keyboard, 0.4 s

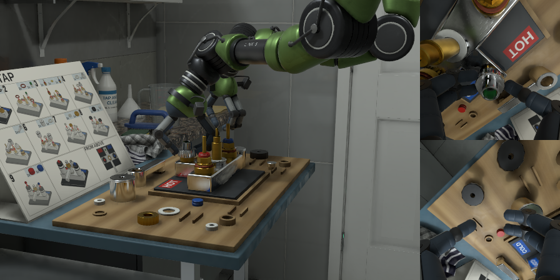R 33 288 1497, 0 100 0, 60 0 -80, 38, tips 0 -28 130, 12 27 131, -12 27 130. L -49 304 1276, 1 100 0, -96 1 -30, 36, tips 0 28 128, 12 -25 130, -12 -24 130. Base. Camera 379, 0 21 98, 100 0 0

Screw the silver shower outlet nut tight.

R> x1 L> f1 w1 q48 z5 thumb 0 0 1 index 0 -2 0 middle 0 -4 0
